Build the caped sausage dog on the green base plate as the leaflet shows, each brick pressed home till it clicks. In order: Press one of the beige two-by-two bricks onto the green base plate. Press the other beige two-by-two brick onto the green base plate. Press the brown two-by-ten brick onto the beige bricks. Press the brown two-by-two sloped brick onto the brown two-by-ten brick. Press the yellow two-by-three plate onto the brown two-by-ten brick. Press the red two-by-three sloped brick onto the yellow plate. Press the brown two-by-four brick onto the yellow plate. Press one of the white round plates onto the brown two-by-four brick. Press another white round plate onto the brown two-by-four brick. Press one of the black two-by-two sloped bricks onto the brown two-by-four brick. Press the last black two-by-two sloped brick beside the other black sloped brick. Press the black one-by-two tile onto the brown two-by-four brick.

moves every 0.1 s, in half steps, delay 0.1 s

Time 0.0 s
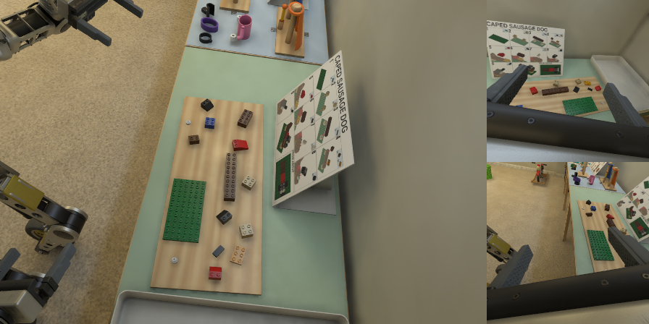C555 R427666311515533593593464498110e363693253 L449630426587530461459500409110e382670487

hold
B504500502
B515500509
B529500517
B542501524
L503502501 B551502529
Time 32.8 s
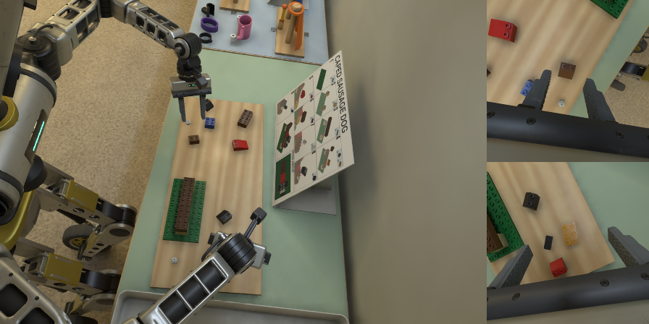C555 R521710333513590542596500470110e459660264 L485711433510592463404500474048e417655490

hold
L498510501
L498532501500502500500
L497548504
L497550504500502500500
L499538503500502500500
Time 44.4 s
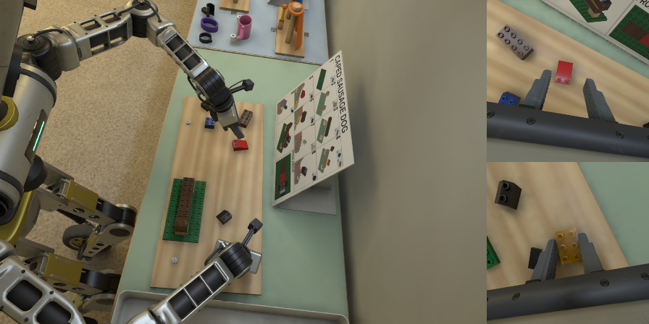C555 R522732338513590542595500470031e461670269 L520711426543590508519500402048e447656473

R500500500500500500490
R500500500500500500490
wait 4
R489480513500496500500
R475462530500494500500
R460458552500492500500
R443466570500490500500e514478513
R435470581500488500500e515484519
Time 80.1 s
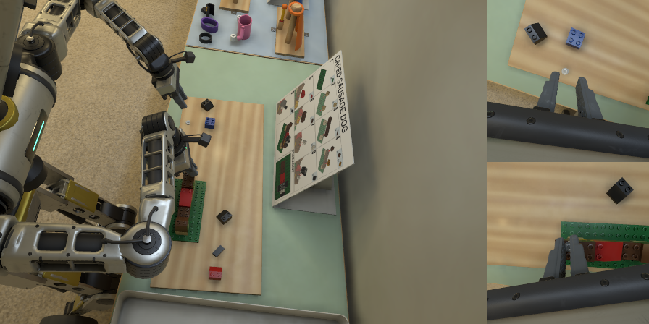C555 R489713387536593507521500402008e473661310 L477710448539592503507500400026e401652493

R500514500
R500512500
hold
R500506500
R500502500
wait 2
R500502500500500500512
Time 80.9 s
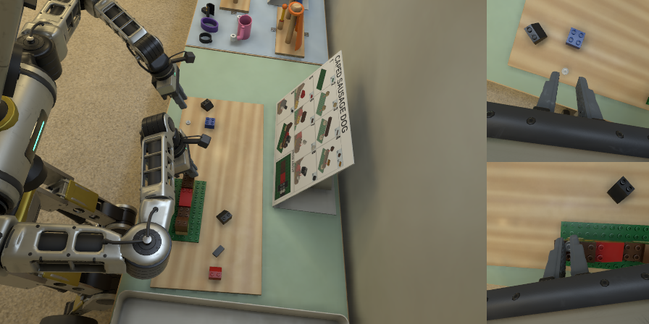C555 R489713387536593508521500402008e473662310 L477710448539592503507500400026e401652493

hold
R500500500
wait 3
R501488497500506500500 L500522500
R504478491500514500500 L500546500
R512476473499524498500 L500552500
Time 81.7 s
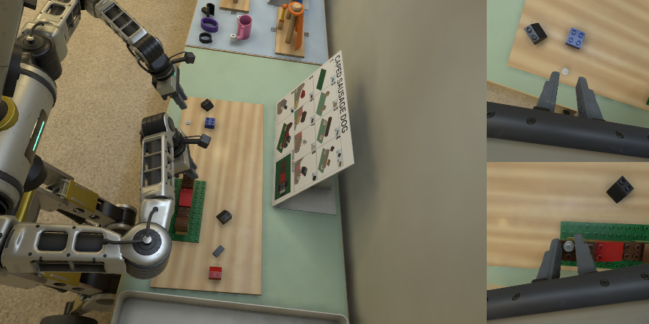C555 R489713386537593507519500402020e473662310 L477712448539592503507500400026e401653493

R520478453501532497528 L502546499
R527482437501536497500 L500526500
R532486430499536498500 L500508500
R532488430499536498500
R529490432499536498500
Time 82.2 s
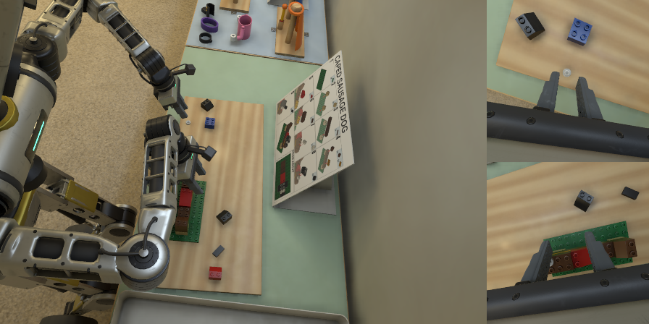C555 R495707373539592496490500400048e474659303 L477721448539592503507500400026e403654493

R529492432498536496500
R530490434498536496500
R528490435499536498500
R527490433499536498500e494478464
R528490435498534496500e495466471
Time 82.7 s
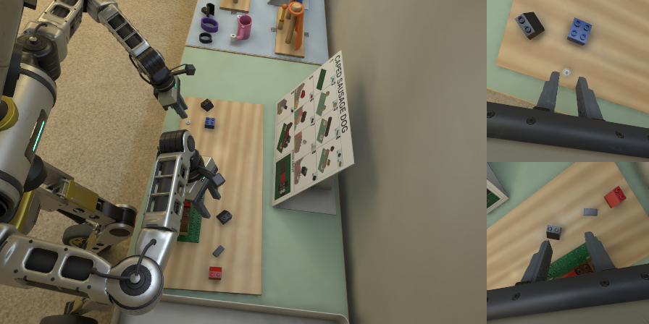C555 R503704354537591482457500410048e472658293 L477721448539592503507500400026e403654493

R525490436498534496500e495472473
R521492443497532499500e495478478
R519494451497526499500e494474485
R515496465499518498500e496480489
R511496478500512500500
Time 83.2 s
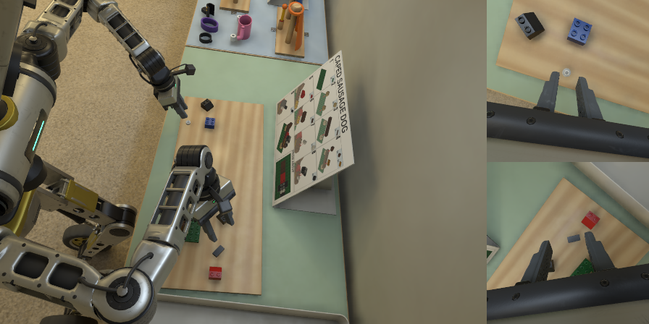C555 R510702338532590470432500427048e471650286 L477721448539592503507500400026e403654493

R503496489500506500500
R501498497
hold
hold
hold
L507514501e513498500
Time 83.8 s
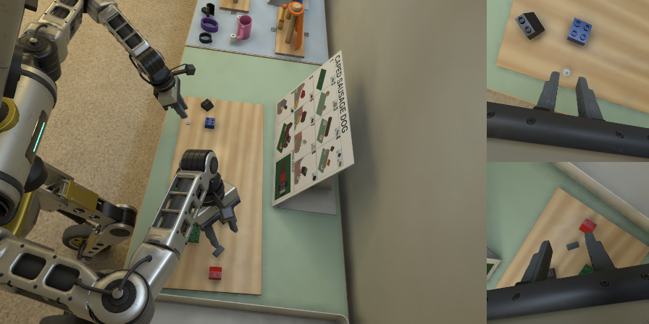C555 R511701335530590468428500431048e470649284 L477721448539592503507500400026e403654493

L513528502e523500496
L516534500e526502497
L514534501
L512526500
L507518501
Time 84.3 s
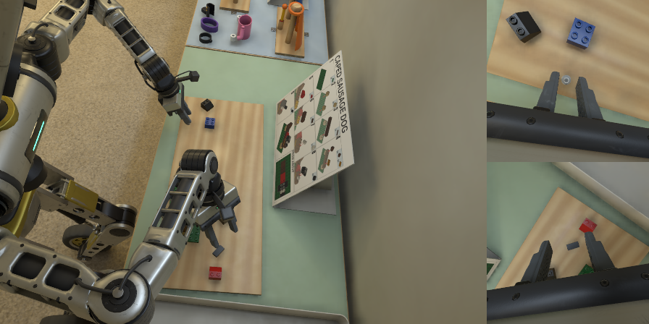C555 R511702335530590468428500431048e470649284 L480728448539592503507500400026e408655492

L504510500
hold
L500502500
L500500500501500502474
L500500500
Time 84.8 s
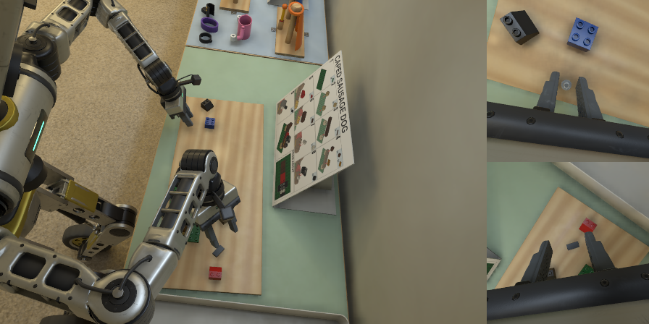C555 R511701335530590468428500431048e470649284 L481731448539592503507500400026e409656492

hold
hold
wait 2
L500478496
L500458484500502500500
L502454458500504500500
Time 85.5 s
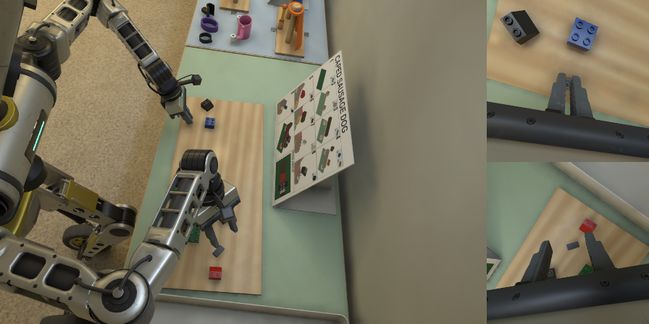C555 R511701335530590468428500431048e470649284 L481729448539592503507500400008e410655492

L506458431500504500500
L506466415500504500500
L507472408500506500500
L506476406500506500500
L506476406500506500500e589494458
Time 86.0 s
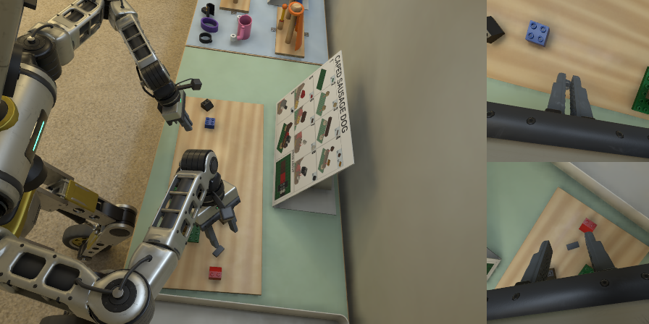C555 R511701335530590468428500431048e470649284 L482718429539592501503500400008e423655488

L506474406500506500500e591490446
L506476406500506500500e587494439
L506476406e583492432
L507478408498504501500
L506484415498506501500
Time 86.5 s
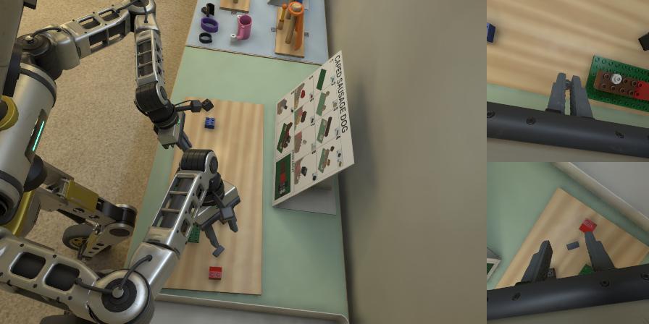C555 R511701335530590468428500431048e470649284 L484712403539592500498500400008e447654473

L503494426500506500500
L502508453
L501518481
L500514496
hold
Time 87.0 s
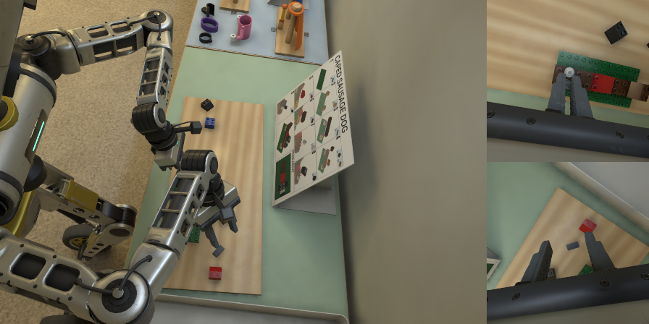C555 R511701335530590468428500431048e470649284 L485711387539592498495500400008e459655459

L500500500
hold
hold
hold
L501500502
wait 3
L504500500
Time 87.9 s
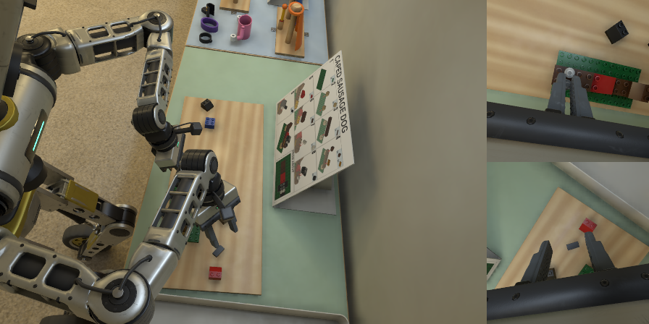C555 R511701335530590468428500431048e470649284 L485712387539592498495500400008e459655459

L506500499
hold
hold
L500502500
L500506500
L500512500
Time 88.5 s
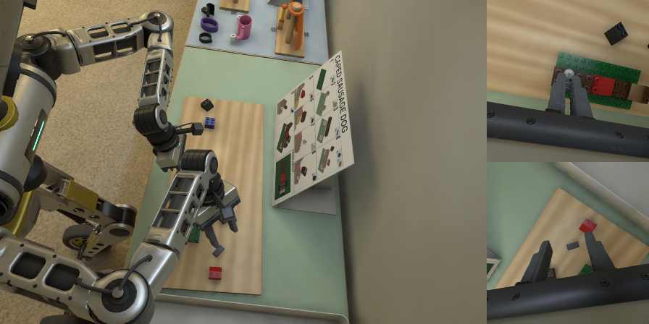C555 R511701335530590468428500431048e470649284 L486712387539592498495500400008e459655459

L500516500
hold
hold
L500512500
L500508500
hold
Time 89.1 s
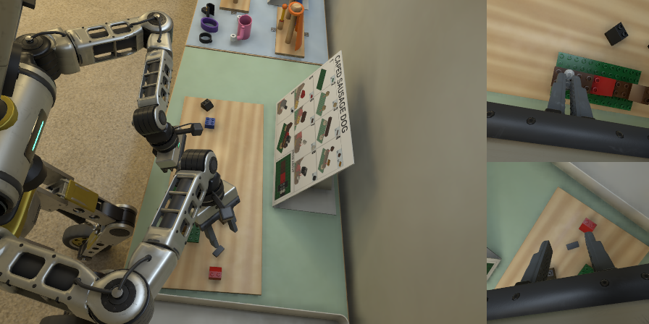C555 R511701335530590468428500431048e470649284 L486712387540592498495500400008e459656459

hold
L500502500
L500496500500500500500
L500494500
L497496499500502500500
hold
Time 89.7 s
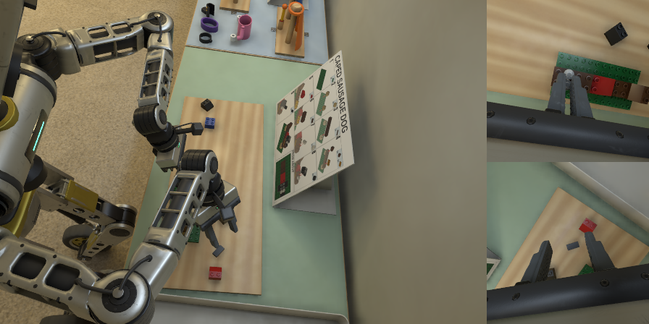C555 R511701335530590468428500431048e470649284 L486712387539592498495500400008e459655459

hold
hold
L501502497
hold
L501502497
hold
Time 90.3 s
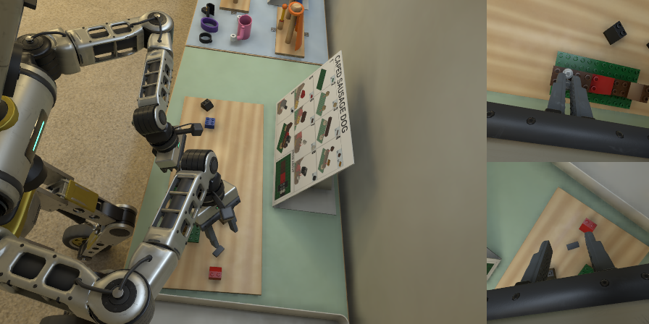C555 R511701335530590468428500431048e470649284 L486712386539592498494500400008e459655459

L500504500
L500506500
L500512500499500503500
L500520500
hold
hold
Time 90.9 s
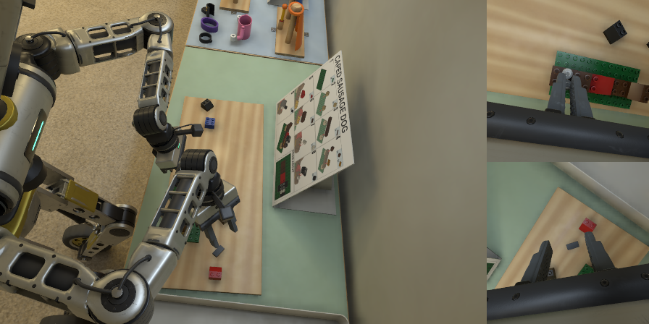C555 R511701335530590468428500431048e470649284 L485713386539592498494500400008e459656459

L501514502
L501508502501500502500
hold
hold
L500502500
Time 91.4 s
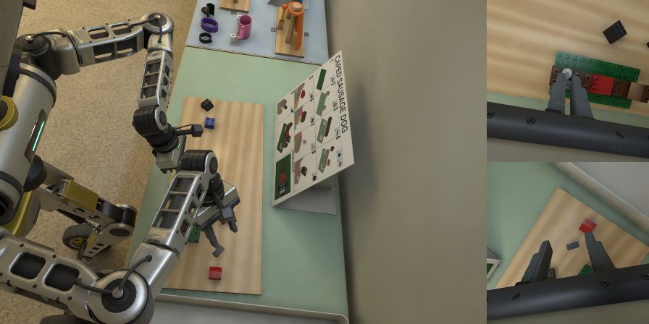C555 R511701335530590468428500431048e470649284 L485713386539592498494500400008e459656459

L498496501
Le500492500
L496496502
hold
hold
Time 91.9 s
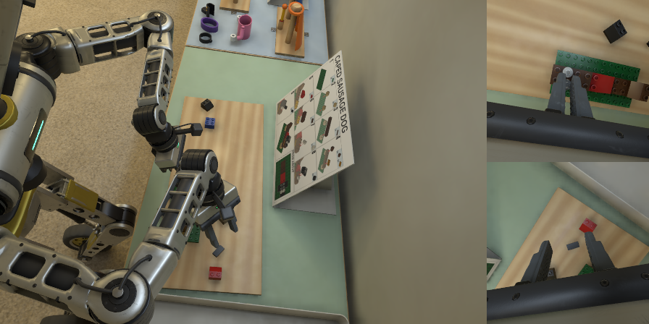C555 R511701335530590468428500431048e470649284 L485712386538592498494500400008e459655459

hold
L503500501
L505502502
L505502502
L503502501
L500504500
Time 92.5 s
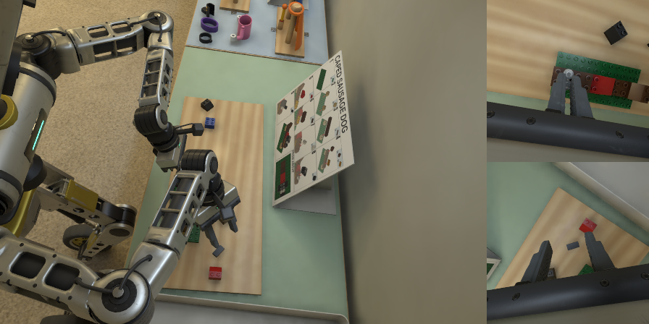C555 R511701335530590468428500431048e470649284 L486712386538592498494500400008e459655459

L500506500
L500508500
L500514500
L500518500
L500522500
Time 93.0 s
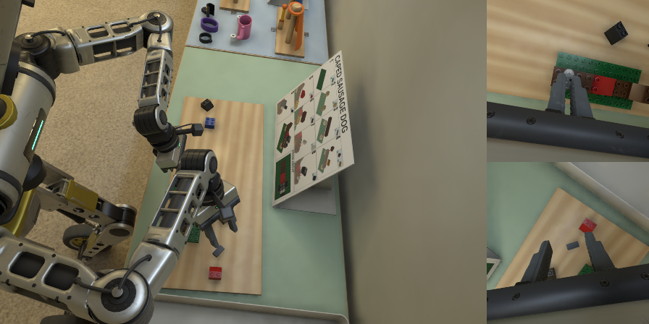C555 R511701335530590468428500431048e470649284 L486713386539592498494500400008e459655459

L500524500499498503500
L500522500
L499516498
L499510498
L499508498
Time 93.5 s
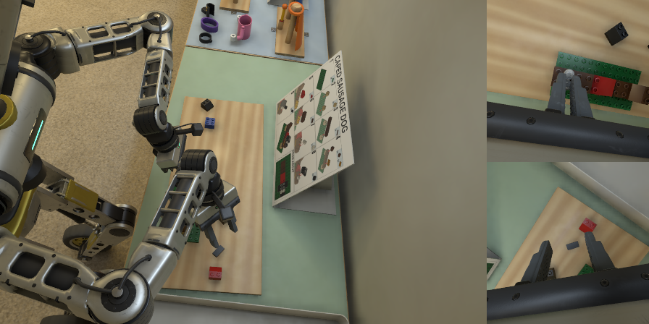C555 R511702335530590468428500431048e470649284 L486713387539592498495500400008e459656459

L499508498500502500500
hold
hold
L500500500
L500496500500500500500
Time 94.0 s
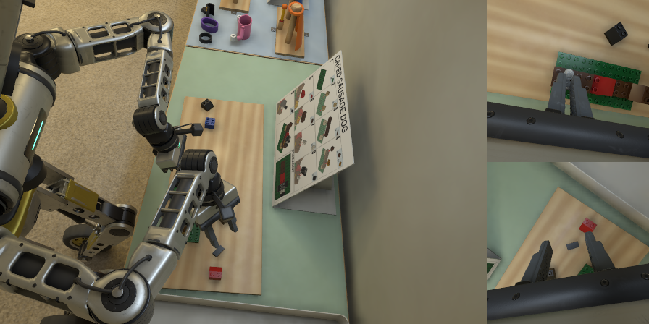C555 R511701335530590468428500431048e470649284 L486713386539592498494500400008e459656459

L497494499500500500500
L495496498
hold
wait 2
L502502499
L504502498
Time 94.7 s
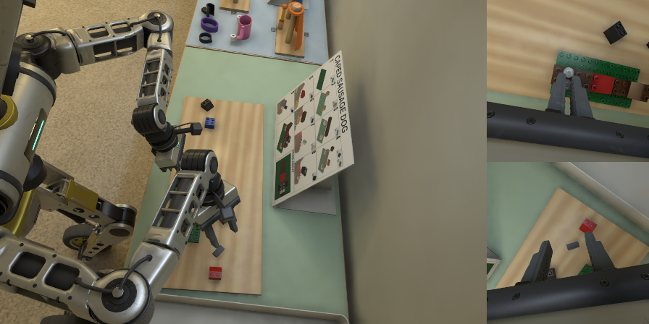C555 R511701335530590468428500431048e470649284 L485712386539592498494500400008e459655459

L504502498
hold
L500504500
L500506500
L500510500
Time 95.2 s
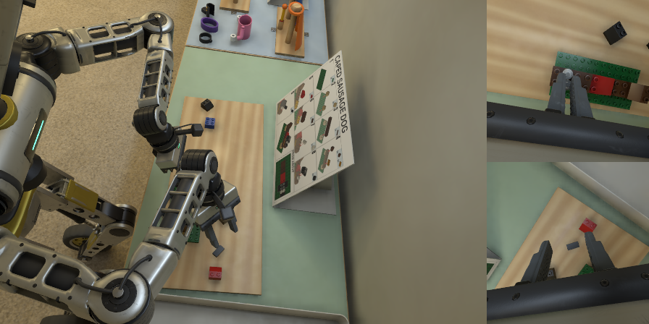C555 R511701335530590468428500431048e470649284 L486713386539592498494500400008e459656459

L500514500499500503500
L500520500
L500524500
L500526500
L500524500
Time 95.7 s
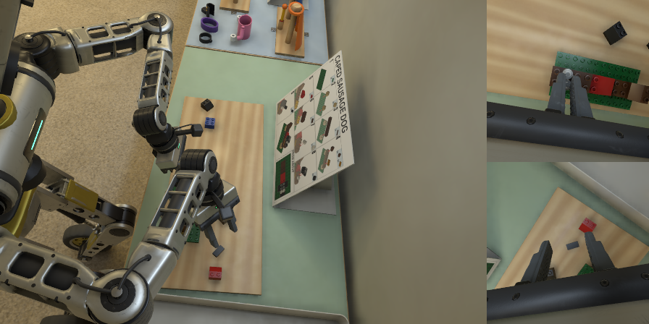C555 R511701335531590468428500431048e470649284 L486713386539592498494500400008e459656459

L500516500
L500510500
L500508500
L500508500500500500500
hold
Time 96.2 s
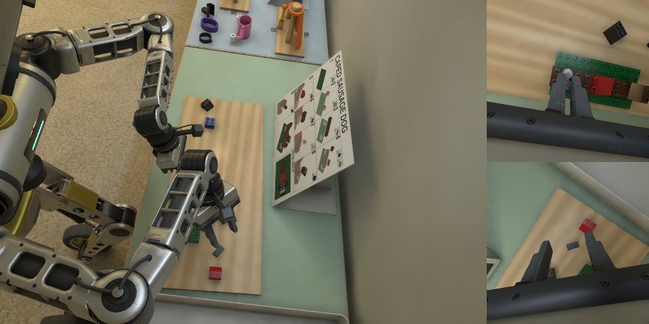C555 R511701335530590468428500431048e470649284 L486713386539592498494500400008e459656459

hold
L501502502e500494500
L499500503e500490500
L499498503
hold
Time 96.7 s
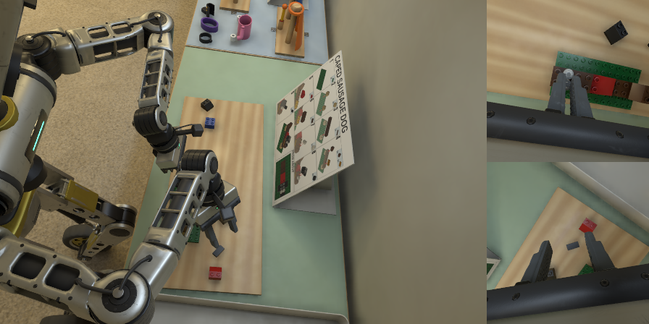C555 R511702335530590468428500431048e470649284 L486713386539592498494500400008e459655459

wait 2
L502502499
L500504500
L499504498
L500508500
L500510500
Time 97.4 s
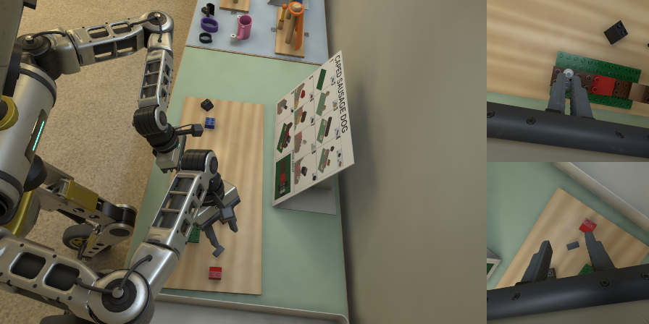C555 R511701335530590468428500431048e470649284 L486713386539592498494500400008e459655459

L500514500499500503500
L500514500
L500510500
L500506500
L500502500500500500500
hold
